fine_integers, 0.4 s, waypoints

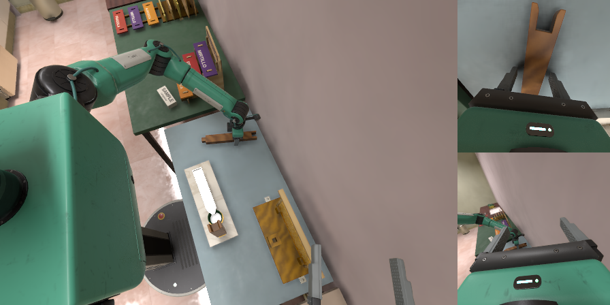R 508 -233 591, 47 88 -7, 88 -48 1, 110. L 495 336 18, -8 2 -100, -24 -97 0, 68. Camera 339 -165 984, 9 41 -91, 95 -32 -5
50771,-23311,59125,-16272,-9798,-15237,11000,49463,33580,1814,-31060,3811,1348,6818

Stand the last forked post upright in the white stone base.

50770,-23318,59119,-16268,-9805,-15245,11000,49433,33555,1769,-31059,3809,1351,3249
